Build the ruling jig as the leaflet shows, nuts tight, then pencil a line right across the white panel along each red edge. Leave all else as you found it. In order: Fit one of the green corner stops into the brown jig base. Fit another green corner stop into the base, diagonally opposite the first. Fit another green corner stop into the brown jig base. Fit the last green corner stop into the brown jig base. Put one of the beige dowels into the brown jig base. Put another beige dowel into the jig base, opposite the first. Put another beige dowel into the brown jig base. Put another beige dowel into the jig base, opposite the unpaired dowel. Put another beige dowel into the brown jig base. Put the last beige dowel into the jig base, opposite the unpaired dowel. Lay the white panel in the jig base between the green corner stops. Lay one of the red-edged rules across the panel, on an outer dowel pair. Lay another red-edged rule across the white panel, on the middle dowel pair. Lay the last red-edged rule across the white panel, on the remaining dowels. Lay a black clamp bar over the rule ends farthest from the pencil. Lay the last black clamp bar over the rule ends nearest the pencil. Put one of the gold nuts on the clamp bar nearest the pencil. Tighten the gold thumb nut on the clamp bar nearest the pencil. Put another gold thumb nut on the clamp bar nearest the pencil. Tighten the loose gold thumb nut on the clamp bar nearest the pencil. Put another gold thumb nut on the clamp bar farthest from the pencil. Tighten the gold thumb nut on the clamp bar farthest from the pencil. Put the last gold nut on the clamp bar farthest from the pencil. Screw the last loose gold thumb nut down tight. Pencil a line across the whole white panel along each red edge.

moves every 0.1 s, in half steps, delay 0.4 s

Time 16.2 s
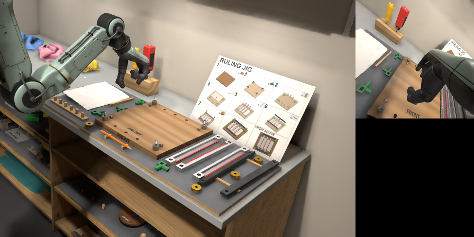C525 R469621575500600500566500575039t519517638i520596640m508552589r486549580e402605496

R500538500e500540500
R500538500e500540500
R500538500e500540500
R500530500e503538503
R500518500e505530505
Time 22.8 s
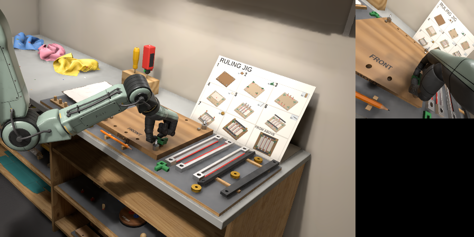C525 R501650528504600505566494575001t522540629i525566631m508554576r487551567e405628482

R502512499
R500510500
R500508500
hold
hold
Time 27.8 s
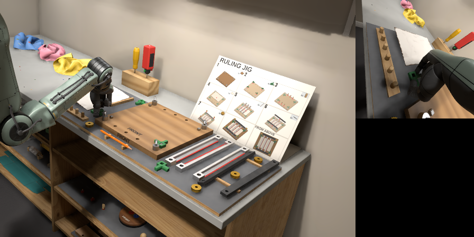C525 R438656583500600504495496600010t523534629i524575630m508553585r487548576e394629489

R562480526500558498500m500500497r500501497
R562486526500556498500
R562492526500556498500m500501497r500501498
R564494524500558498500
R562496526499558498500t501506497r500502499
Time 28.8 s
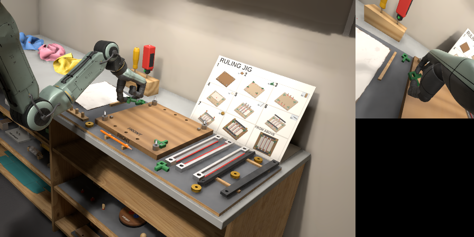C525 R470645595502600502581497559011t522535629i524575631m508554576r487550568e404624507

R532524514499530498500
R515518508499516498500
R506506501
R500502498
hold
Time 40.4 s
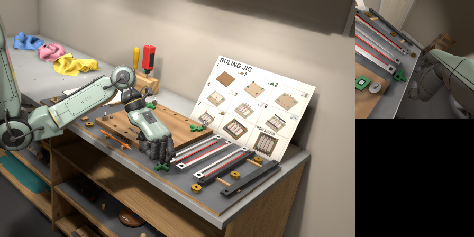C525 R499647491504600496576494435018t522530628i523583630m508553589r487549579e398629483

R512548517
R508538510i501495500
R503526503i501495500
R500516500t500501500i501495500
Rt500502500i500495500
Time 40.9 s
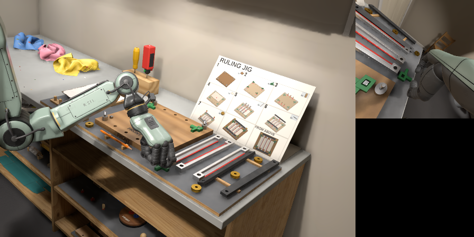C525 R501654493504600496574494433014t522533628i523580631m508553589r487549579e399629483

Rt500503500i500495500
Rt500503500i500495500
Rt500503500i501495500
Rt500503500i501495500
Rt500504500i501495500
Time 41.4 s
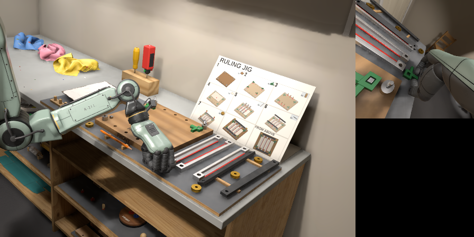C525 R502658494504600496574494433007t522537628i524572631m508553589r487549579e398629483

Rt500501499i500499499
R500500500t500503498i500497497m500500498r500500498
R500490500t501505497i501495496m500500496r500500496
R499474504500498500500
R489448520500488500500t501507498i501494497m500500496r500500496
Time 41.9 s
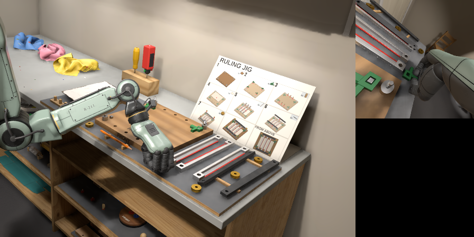C525 R502658494504600496574494433001t522540629i525567631m508553589r487549579e398629483

R478426538500476500500m500500496r500500497
R462420561500462500500m500500496r500500497
R452432579500450500500i501493497m500500496r500501497
R447458588500442500500
R444482591500440502500m500500496r500501497
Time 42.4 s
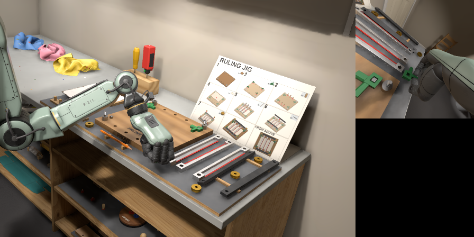C525 R500650497505600496578494438000t522540628i525567630m508553584r487549575e398629484

R444498591501438502500
R444506591501438502500m500501497r500501497
R444510593501438502500
R444514593504440501500
R444518591504440501500r500501499
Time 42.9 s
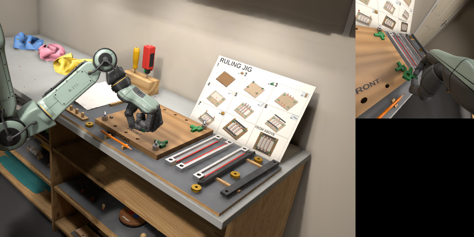C525 R487637519507600498598493483000t522540628i525566631m508553578r487550570e393629483

R444522591501438502500
R444526593501438502500
R446528592504442501500
R457536574504452501500
R469540550504466501500
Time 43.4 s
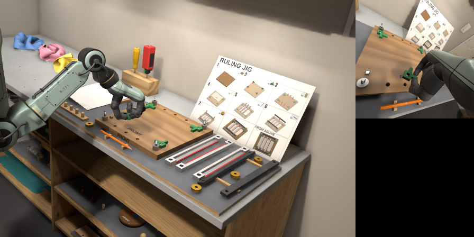C525 R472641544506600501592494539001t522540628i525566631m508554576r487551567e387630480

R483526527503482503500
hold
R500502500502498500500
hold
hold
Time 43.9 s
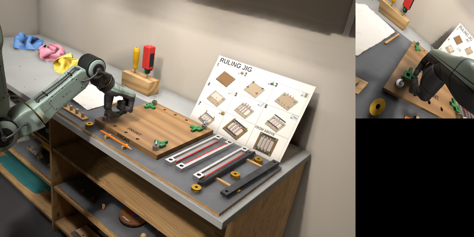C525 R461649563505600504567494574001t522540628i525566631m508554576r487552567e387630480

R498502500511506499500
R498504500519510497500
R498506500515508498500
R500508500
R500512500
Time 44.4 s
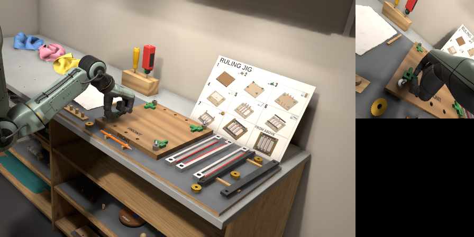C525 R461650564504600505566494575001t522540628i525566631m508554576r487552567e387630480

R500514500
R500510500
R500508500
hold
hold
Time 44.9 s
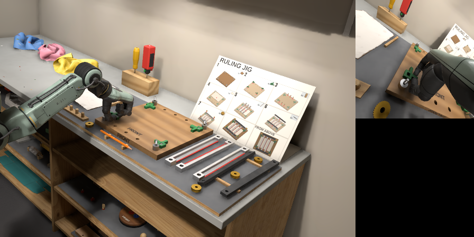C525 R461652564506599514570486570001t522540628i525566631m508554576r487552567e382630475

R498498501
R498492501
R500484502
R500480500
hold
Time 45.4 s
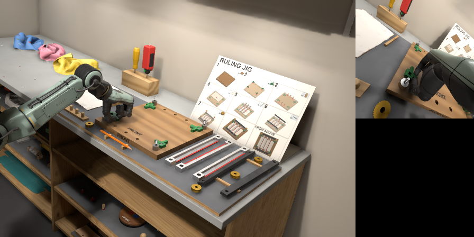C525 R461653564506599514570486570001t522540628i525566631m508554576r487552567e382630475

hold
R500500500
hold
R500500500499500498500
R500504500493504488500
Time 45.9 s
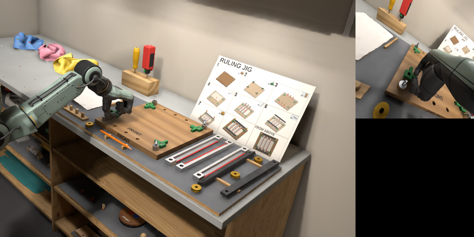C525 R461650564506599514570486570001t522540628i525566631m508554576r487552567e382630476

R500506500490508481500
R500506502493504486500
R500504500
R502502500
R501502502
R499502504
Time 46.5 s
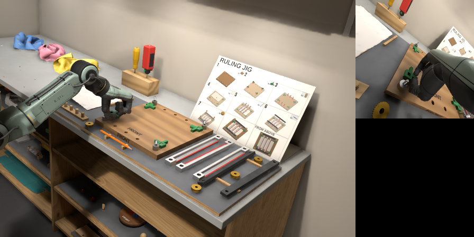C525 R461650564514599509571483569001t522540628i525566631m508554576r487552567e382630474

R497500503
R496500499
hold
R499502498
R500502498
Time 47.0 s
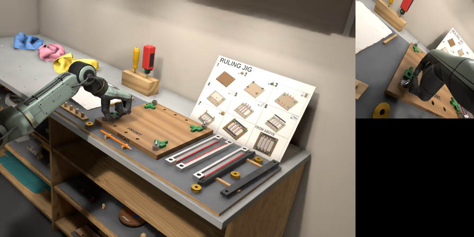C525 R461651564516598508570483569001t522540628i525566631m508554576r487552567e381630474

R500506498
R500510500
R500510502
R500508502
R500506500
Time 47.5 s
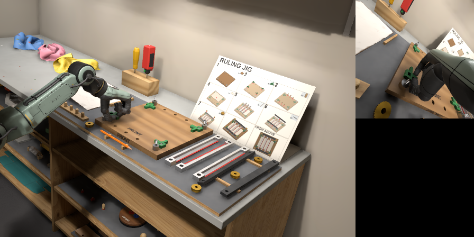C525 R461651564516598508570483569001t522540628i525566631m508554576r487552567e381630474

hold
hold
R500500500t502506498
R500494500
R500486502
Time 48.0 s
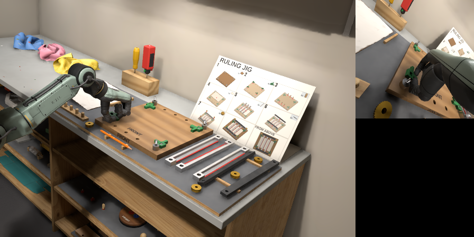C525 R461653564516598509570482569001t522540628i525567631m508554576r487552567e381630473

R500482502
R500486500
hold
hold
hold
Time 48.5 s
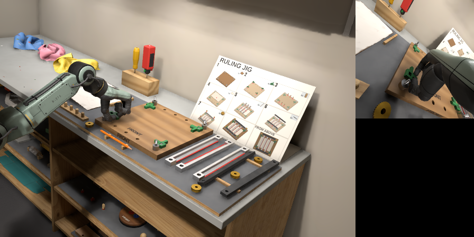C525 R461651564516598508570483569001t522540629i525566631m508554576r487552567e381630474

R500504500494502492500
R500508500489502485500
R500508500
R502506500499500496500
hold
R500502502
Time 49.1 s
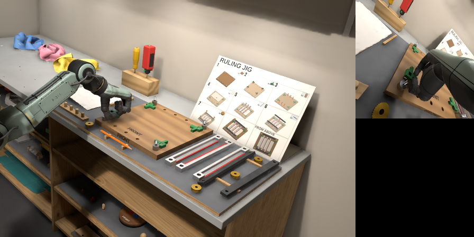C525 R461650564518598506570482569001t522540629i525566631m508554576r487552567e382630474

R497500503
R496500501
hold
R498502500
R499502498
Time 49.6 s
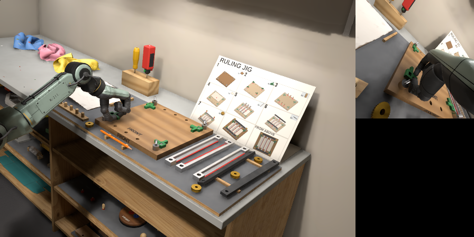C525 R461651564523597504569481569001t522540629i525566631m508554576r487552567e381630473

R499504498
R500506500
R502510500
R502510500
R500508502
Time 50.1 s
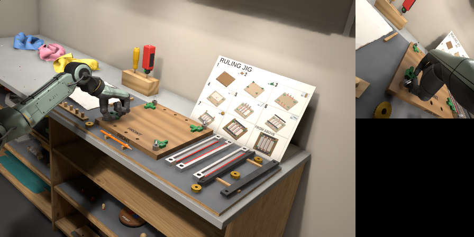C525 R461652564523597504569481569001t522540629i525566631m508554576r487552567e381630473

hold
R500508500
hold
hold
R500502500
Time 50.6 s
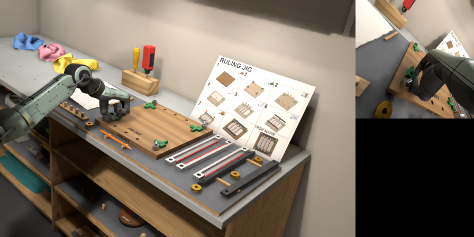C525 R461653564524597504569480569001t522540628i525566631m508554576r487552567e381630473

R500496500
R500488502
R500482502
R498486500
hold
hold
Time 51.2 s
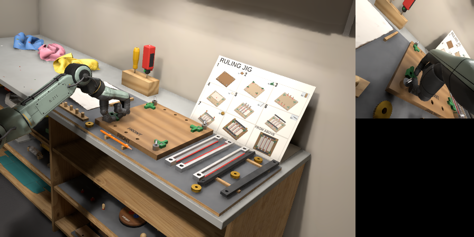C525 R461652564523597504569481569001t522540629i525566631m508554576r487552567e381630473

R502500500
R502500500498500500500
R500500500491500496500
R500500502483502492500
R500502502487502493500
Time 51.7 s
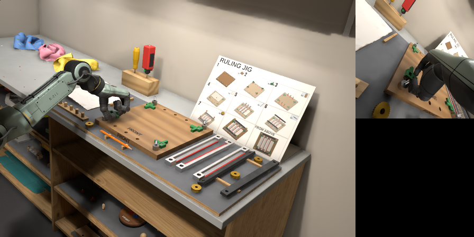C525 R461650564523597504569481569001t523540629i525566631m508554576r487552567e381630473

R500504502
R500504500
R500504498
R500502500
R500502502
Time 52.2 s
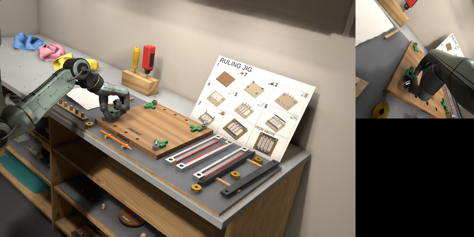C525 R461650564528596495569483570001t523540629i525566631m508554576r487552567e383630475

hold
hold
R498500500
R499502498
R500504498
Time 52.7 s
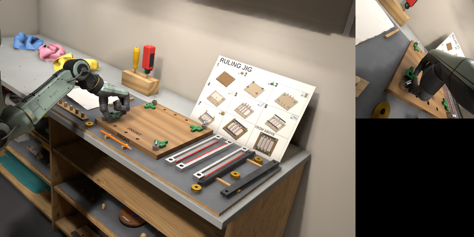C525 R461651564528596495569484570001t523540629i525566631m508554576r487552567e383630475

R500504500
R500504502
R500504500
R500502500
hold
hold
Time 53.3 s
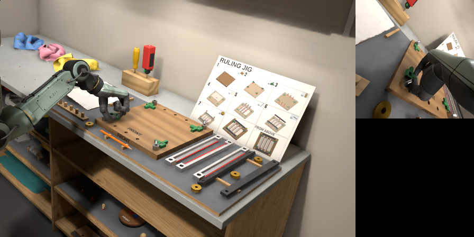C525 R461652564528596495569484570001t523540629i525566631m508554576r487552567e383630475

Rt501504498i501497498
R500498500t501500500i500499500
Rt500499500i500501500
R500496500
R500488500t500499500i500502500
R496474501500498502500t500498500
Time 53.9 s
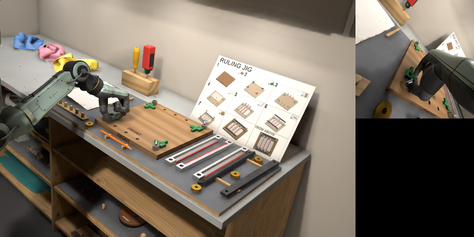C525 R461652564528596495569483570001t523540629i525566631m508554576r487552567e382630475

R474448504503498513500t500495500i499507500m500499503r500499503
R451432506504498526500t500493500i499510500m500500507r500497507
R430456509503496536500t500496500m500500507r500497508
R423494510504496540500t499499500m499500507r500498507
R451508506503498528500t500502500i500501499m499499506r500500505
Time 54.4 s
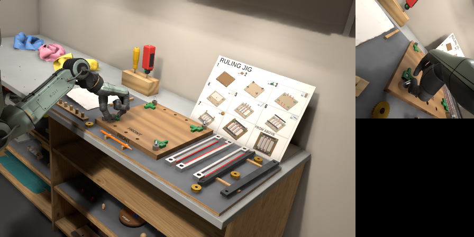C525 R461649564527596495569484571003t523538629i525568631m508554576r487552567e383630476

R483504502t500502500m500499505r500500504
Rm500500503
Rm500500502
Ri500500501
Rt500497505i499503506m500500506
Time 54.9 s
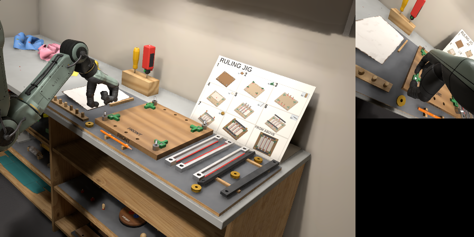C525 R444641566501600500569499572013t522534629i524578631m508553586r487548577e386630480

Rt500484515i498519517m499506526
Rt499468520i504536519m498533551
Rt501460513i507539510m500563551
Rt499469503i506525501m501559531
Rt497484498i505510498m503541508
